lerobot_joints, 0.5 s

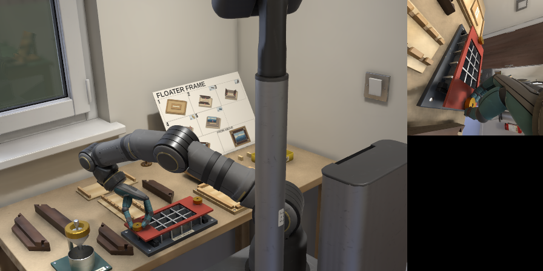R joints -34 57 -25 60 12 112 124, 429 145 60, -41 27 -87, -55 -84 0, 19, tips 10 21 104, 15 52 104, 5 53 105. Torso joints 522. Base. Camera -564 708 749, 72 -58 -36, -64 -77 -4
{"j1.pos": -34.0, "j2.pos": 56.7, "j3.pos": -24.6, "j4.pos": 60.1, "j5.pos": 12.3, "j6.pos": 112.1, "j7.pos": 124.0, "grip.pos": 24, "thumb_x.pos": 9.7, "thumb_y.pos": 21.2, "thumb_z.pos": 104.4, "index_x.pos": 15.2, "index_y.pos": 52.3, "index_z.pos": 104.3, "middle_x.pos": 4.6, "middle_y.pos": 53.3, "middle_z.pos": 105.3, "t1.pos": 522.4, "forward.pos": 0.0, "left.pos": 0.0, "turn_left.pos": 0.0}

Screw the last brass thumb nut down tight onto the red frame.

{"j1.pos": -31.3, "j2.pos": 55.2, "j3.pos": -25.1, "j4.pos": 63.1, "j5.pos": 21.7, "j6.pos": 112.4, "j7.pos": 134.9, "grip.pos": 5, "thumb_x.pos": 18.9, "thumb_y.pos": 57.4, "thumb_z.pos": 86.4, "index_x.pos": 17.1, "index_y.pos": 31.7, "index_z.pos": 95.5, "middle_x.pos": 3.6, "middle_y.pos": 39.4, "middle_z.pos": 98.4, "t1.pos": 522.6, "forward.pos": -0.1, "left.pos": 0.1, "turn_left.pos": 0.0}
